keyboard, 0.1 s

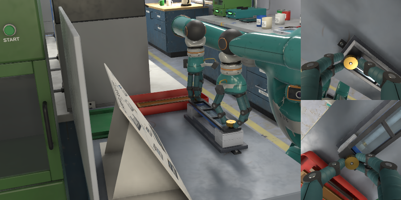R 144 426 1293, 0 100 -1, -40 -1 -91, 18, tips 0 -18 145, 12 17 146, -12 17 147. L 213 424 1028, 0 100 -1, -76 1 65, 27, tips 0 22 145, 12 -22 146, -12 -21 147. Base. Camera 1334, -2 32 95, 100 6 0

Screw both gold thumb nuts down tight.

R> x15 L> q12 x1
